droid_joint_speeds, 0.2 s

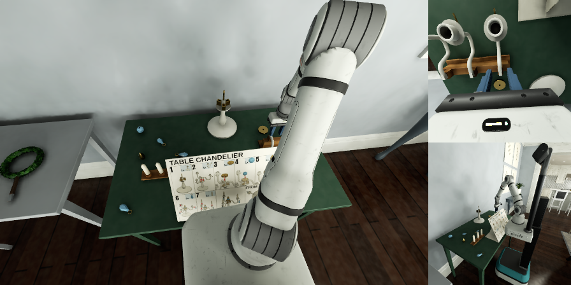R joints 31 33 114 0 32 -28, 474 -248 914, 1 0 -100, 6 100 0, 34. Torso joints 545. Base. Head -10 54. Camera -4 137 1568, 58 -11 -81, -18 -98 0

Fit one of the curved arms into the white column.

[0.00, 0.16, 0.00, 0.00, -0.16, 0.00, 0.69, 0.000, 0.000, 0.000, 0.00, 0.00, 0.00]
